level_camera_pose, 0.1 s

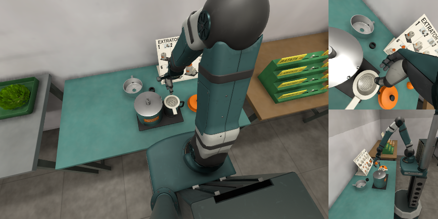R 32 656 460, 9 94 -34, -23 35 91, 33, tips 15 23 124, 21 71 125, 4 71 125. Base. Head -14 63. Camera 848, 0 89 46, 100 0 0
R508664365509594466477535591033t500500500i500500500m500500500 B500500500 E500500

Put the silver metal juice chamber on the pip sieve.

R507664366510594467475535590036t500496500i500504500m500505500
